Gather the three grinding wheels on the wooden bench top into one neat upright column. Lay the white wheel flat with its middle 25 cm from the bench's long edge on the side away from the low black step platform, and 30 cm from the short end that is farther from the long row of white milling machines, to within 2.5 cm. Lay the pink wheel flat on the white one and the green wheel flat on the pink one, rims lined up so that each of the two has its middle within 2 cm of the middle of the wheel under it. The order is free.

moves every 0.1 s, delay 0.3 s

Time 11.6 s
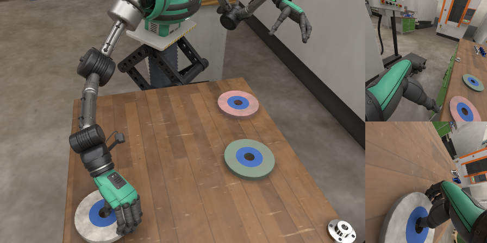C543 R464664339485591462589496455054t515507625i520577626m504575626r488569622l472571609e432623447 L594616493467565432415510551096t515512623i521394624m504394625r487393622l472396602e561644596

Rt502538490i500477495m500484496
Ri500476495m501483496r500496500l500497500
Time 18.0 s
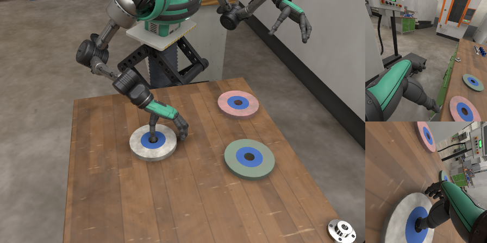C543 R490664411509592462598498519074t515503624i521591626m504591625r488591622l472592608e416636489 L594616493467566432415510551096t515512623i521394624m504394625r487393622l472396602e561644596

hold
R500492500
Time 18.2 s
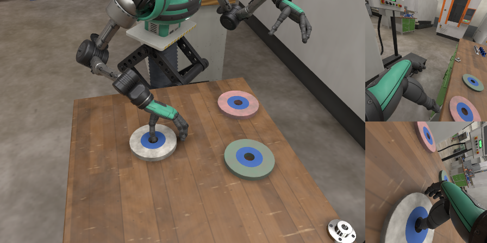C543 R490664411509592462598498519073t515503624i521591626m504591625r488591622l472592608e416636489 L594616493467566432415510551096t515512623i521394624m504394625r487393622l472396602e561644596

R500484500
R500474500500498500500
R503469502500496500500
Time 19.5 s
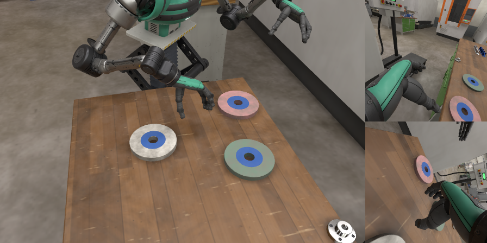C543 R516650432523592469583498556073t515503624i521591626m504591625r488591622l472592608e420633470 L594616493467566432415510551096t515512623i521394624m504394625r487393622l472396602e561644596

R545500537501481499500
R545500536501481499500e542504473
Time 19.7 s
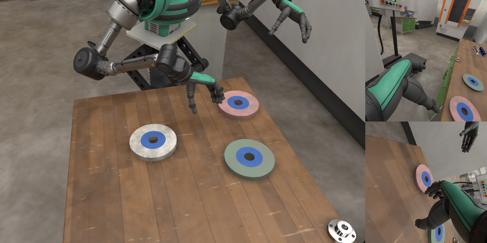C543 R525650440527592473575498566073t515503624i521591626m504591625r488591622l472592608e425633463 L594616493467566432415510551096t515512623i521394624m504394625r487393622l472396602e561644596

R543501534501482499500
R540502532502484499500
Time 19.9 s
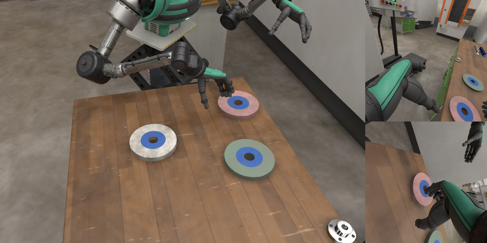C543 R534651448530593476566498575073t515503624i521591626m504591625r488591622l472592608e431632456 L594616493467566432415510551096t515512623i521394624m504394625r487393622l472396602e561644596

R533502528501486499500
R526501522501489498500
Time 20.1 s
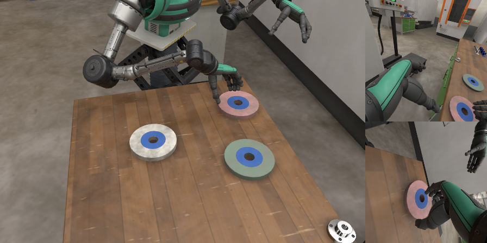C543 R543651455532593481556498583073t515503624i521591626m504591625r488591622l472592608e441633452 L594616493467566432415510551096t515512623i521394624m504394625r487393622l472396602e561644596

R516500513501494498500
hold
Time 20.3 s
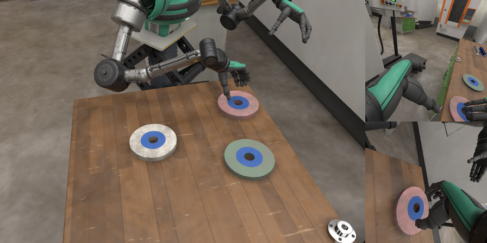C543 R550651461534593485547497588073t515503624i521591626m504591625r488591622l472592608e449635450 L594616493467566432415510551096t515512623i521394624m504394625r487393622l472396602e561644596

hold
R500500500500500500500
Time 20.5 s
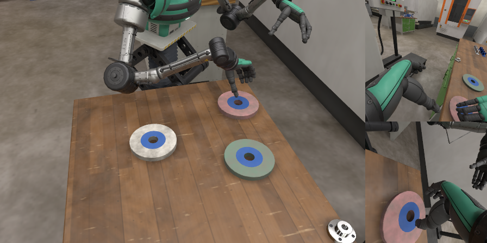C543 R555652465536593488541496591073t515503624i521591626m504591625r488591622l472592608e454636450 L594616493467566432415510551096t515512623i521394624m504394625r487393622l472396602e561644596

hold
hold
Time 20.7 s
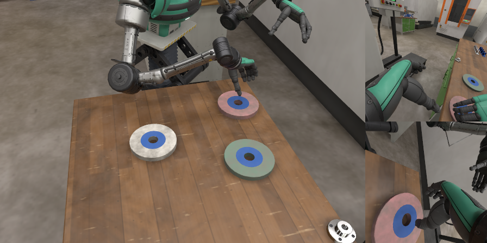C543 R556652466536592488540496592073t515503624i521591626m504591625r488591622l472592608e454636450 L594616493467566432415510551096t515512623i521394624m504394625r487393622l472396602e561644596

R501508501
R501517503
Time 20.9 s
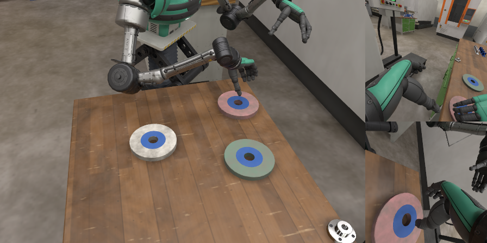C543 R556652466536592488540496592073t515503624i521591626m504591625r488591622l472592608e454636450 L594616493467566432415510551096t515512623i521394624m504394625r487393622l472396602e561644596

R501525504
R501526503
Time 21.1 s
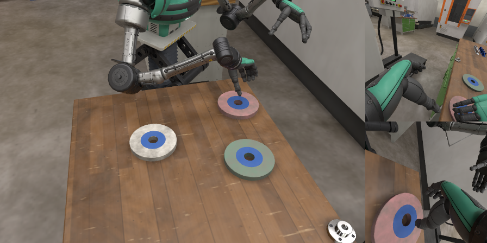C543 R556652466536592488540496592073t515503624i521591626m504591625r488591622l472592608e454636450 L594616493467566432415510551096t515512623i521394624m504394625r487393622l472396602e561644596

R501522502
R500516500
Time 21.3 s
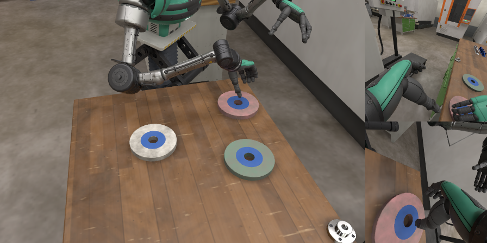C543 R556656466536593488540496592073t515503624i521591626m504591625r488591622l472592608e453637451 L594616493467566432415510551096t515512623i521394624m504394625r487393622l472396602e561644596

R500508500
hold
